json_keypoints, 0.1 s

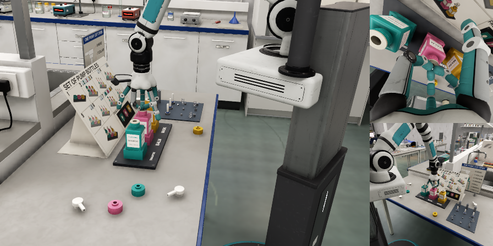R 501 179 140, 0 0 -100, 14 -99 0, 3, tips 0 -8 131, 89 -29 145, 6 9 132, -7 8 131, -94 -31 144. Base. Camera -357 1007 633, 56 -71 -42, -77 -63 4
{"arm": {"points": [501.3, 179.1, 259.8, 499.3, 190.1, 139.8, 502.6, 167.1, 139.8], "thumb": [0.0, -8.1, 131.1], "index": [88.8, -29.0, 145.4], "middle": [6.4, 8.6, 131.5], "ring": [-6.8, 7.6, 131.5], "little": [-94.2, -30.7, 143.7]}, "base": [0.0, 0.0, 0.000]}

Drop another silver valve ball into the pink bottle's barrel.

{"arm": {"points": [500.5, 179.2, 259.3, 498.7, 190.3, 139.3, 502.0, 167.4, 139.4], "thumb": [0.0, -8.9, 131.1], "index": [88.5, -29.1, 145.5], "middle": [6.9, 8.6, 132.1], "ring": [-6.7, 8.1, 132.0], "little": [-95.4, -31.1, 143.1]}, "base": [-0.1, 0.1, 0.000]}
